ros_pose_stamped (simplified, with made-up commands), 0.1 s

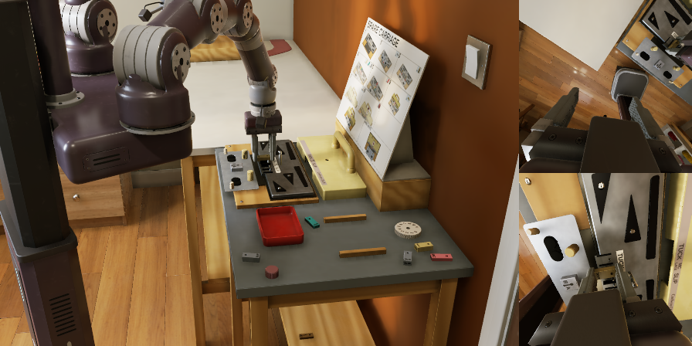R 467 126 46, 1 1 -100, 91 -41 0, 35. L 335 361 279, 0 0 -100, 0 -100 0, 94. Base. Camera -260 -1066 688, 46 77 -45, 85 -52 -1
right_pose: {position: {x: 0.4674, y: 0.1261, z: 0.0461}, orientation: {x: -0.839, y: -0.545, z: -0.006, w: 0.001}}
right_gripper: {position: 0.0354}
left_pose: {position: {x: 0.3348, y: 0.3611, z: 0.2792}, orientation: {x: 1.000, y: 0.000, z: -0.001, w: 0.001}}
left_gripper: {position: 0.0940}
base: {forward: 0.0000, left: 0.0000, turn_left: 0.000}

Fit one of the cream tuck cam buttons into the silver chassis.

right_pose: {position: {x: 0.4662, y: 0.1239, z: 0.0421}, orientation: {x: -0.838, y: -0.546, z: -0.001, w: 0.000}}
right_gripper: {position: 0.0268}
left_pose: {position: {x: 0.3347, y: 0.3612, z: 0.2791}, orientation: {x: 1.000, y: 0.000, z: -0.001, w: 0.001}}
base: {forward: 0.0000, left: -0.0001, turn_left: 0.000}
